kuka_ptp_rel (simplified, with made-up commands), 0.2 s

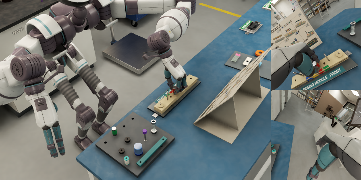R joints 125 74 -54 100 -114 101 -134, 703 -563 296, 0 1 -100, 86 -50 -1, 119, tips 21 -14 152, 30 130 154, 6 130 155. L joints 127 43 -86 119 58 -84 76, 729 73 66, -1 -1 -100, -100 0 1, 10, tips 21 -44 153, 34 -75 155, 9 -73 154. Torso joints 292. Base. Camera 1399 -837 1116, -53 51 -68, 74 67 -7

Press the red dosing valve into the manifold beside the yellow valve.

R: PTP_REL {A1 0.02, A2 -0.07, A3 -0.01, A4 -0.07, A5 -0.04, A6 0.02, A7 -0.02}
L: PTP_REL {A1 0.31, A2 0.03, A3 -0.59, A4 -0.10, A5 0.03, A6 0.43, A7 0.14}
L: GRIP(10.7)
L: SET_thumb({thumb_x -1.0, thumb_y 7.7, thumb_z 2.0})
L: SET_index({index_x 0.6, index_y -5.1, index_z 1.1})
L: SET_middle({middle_x 0.0, middle_y -4.5, middle_z 1.1})
